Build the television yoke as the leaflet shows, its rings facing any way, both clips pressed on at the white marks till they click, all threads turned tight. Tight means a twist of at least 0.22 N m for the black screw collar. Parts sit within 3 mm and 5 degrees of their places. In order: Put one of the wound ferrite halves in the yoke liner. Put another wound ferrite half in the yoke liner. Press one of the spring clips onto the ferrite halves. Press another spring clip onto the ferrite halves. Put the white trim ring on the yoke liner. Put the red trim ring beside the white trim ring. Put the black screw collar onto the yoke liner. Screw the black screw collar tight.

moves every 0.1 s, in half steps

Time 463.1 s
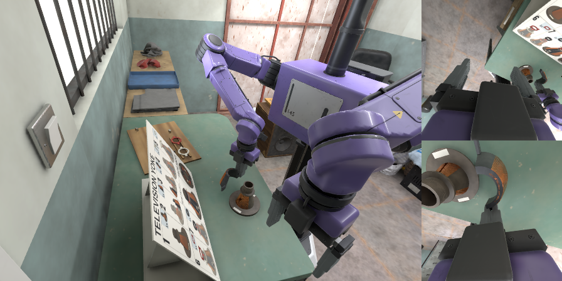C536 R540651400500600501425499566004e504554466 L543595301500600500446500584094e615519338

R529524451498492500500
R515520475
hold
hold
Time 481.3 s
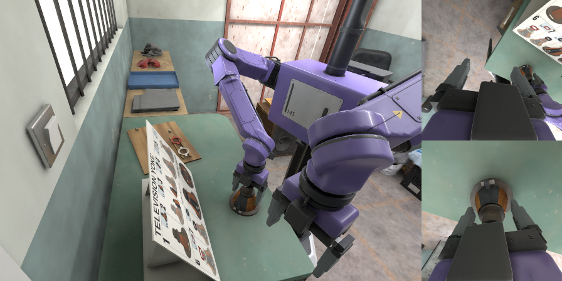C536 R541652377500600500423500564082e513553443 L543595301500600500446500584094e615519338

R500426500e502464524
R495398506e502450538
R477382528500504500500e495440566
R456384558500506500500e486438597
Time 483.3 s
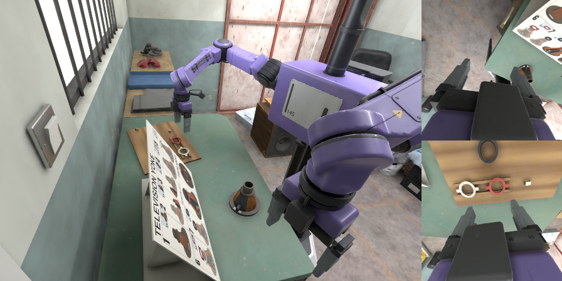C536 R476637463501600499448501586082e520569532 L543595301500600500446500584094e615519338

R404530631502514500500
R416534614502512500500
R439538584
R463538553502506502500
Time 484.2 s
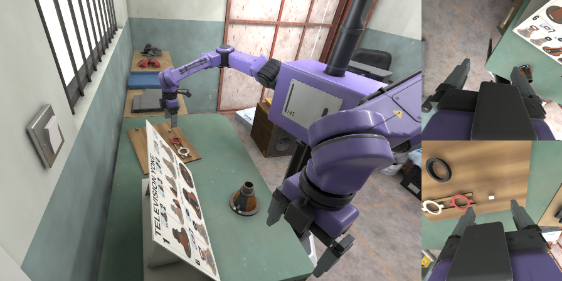C536 R462645483500600500454500589082e524576537 L543595301500600500446500584094e615519338

hold
hold
R500512500500500500460
R500524502500500500460
R500538502500500500464
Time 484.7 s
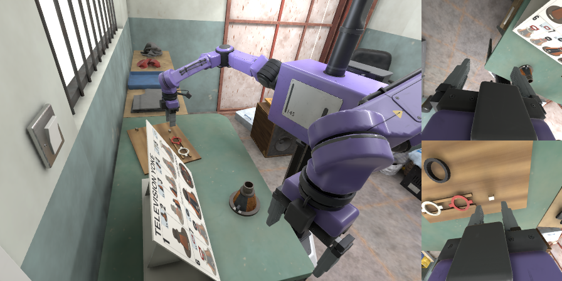C536 R462647483500600500454500589029e524576537 L543595301500600500446500584094e615519338

R500546502
R500546500
R500542500
R500536500
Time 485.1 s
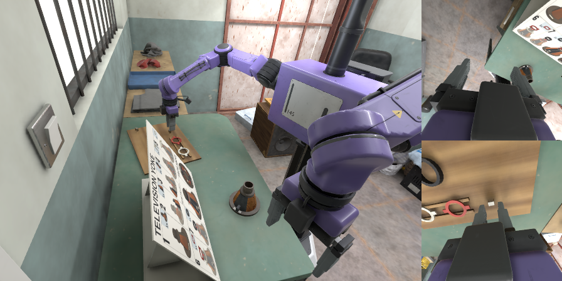C536 R462655483500600500454500589028e523575535 L543595301500600500446500584094e615519338

R500530500
R500520500
hold
hold
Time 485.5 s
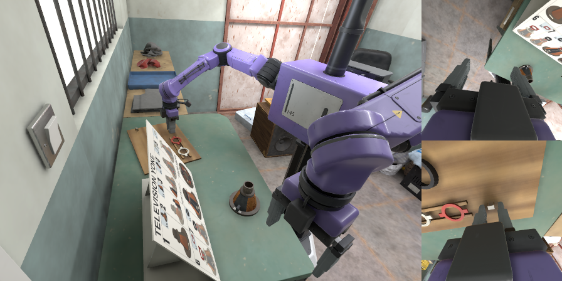C536 R462658483500600500454500589028e522574534 L543595301500600500446500584094e615519338

hold
hold
R500500500500500500472
hold
hold
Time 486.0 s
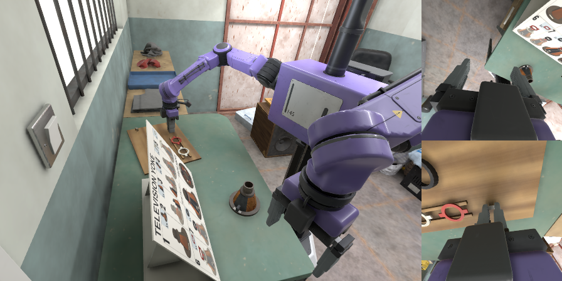C536 R462658483500600500454500589013e522574534 L543595301500600500446500584094e615519338

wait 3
R502484498
R507468493
R529458469500496500500
R554458441502492500500
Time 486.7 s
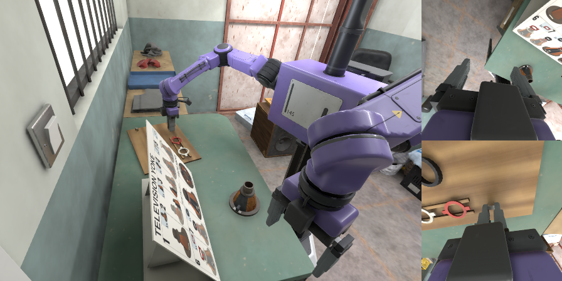C536 R463654482500600499454500589013e523575535 L543595301500600500446500584094e615519338

R583468412502488500500
R601476392500486498500
R614484381500486498500e471466469
R619486375498486498500
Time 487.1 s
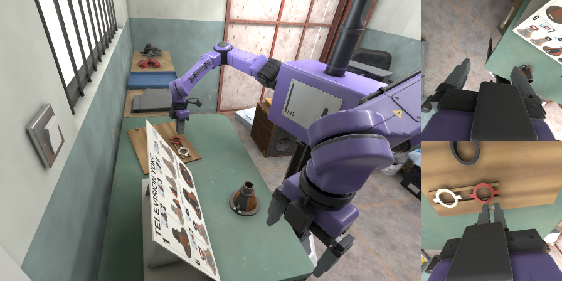C536 R477650466500600501448499586013e521572533 L543595301500600500446500584094e615519338

R621490373498484498500
R621490373498484500500
R621490371498484500500e442428398
R621490371498484498500e444432380
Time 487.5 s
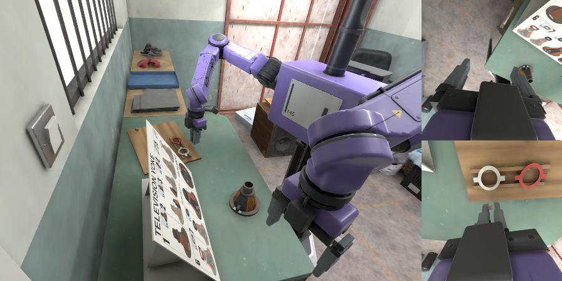C536 R495648446499600501441499581013e513561522 L543595301500600500446500584094e615519338

R621490371498484498500e449436364
R621492371498484498500e457446351
R621492371498484498500e468452342
R621490371498484498500e478464339
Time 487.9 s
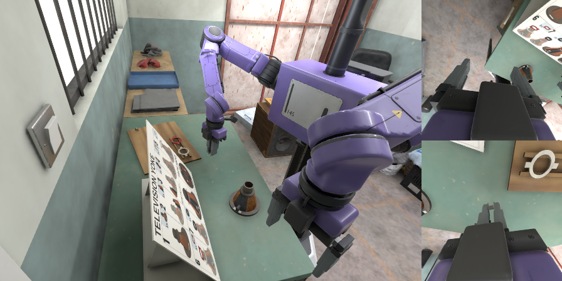C536 R514647426499600501435499576013e505552499 L543595301500600500446500584094e615520338

R621490371498484498500e493470332
R621490371498484498500e507478332
R622492369498484498500e521486333
R621496373498484498500e532496338
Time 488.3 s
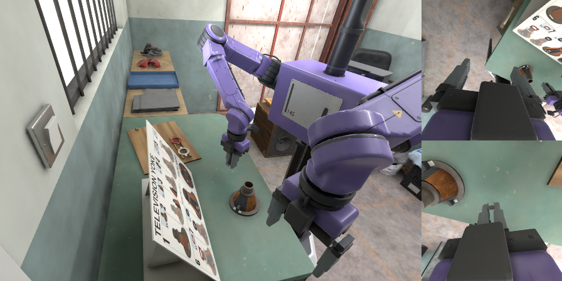C536 R532645406499600501428499570013e505547472 L543595301500600500446500584094e615519338

R612504383498486498500e537508355
R599516399496488498500e539516375
R567528430e527524412
R538534462e516524445
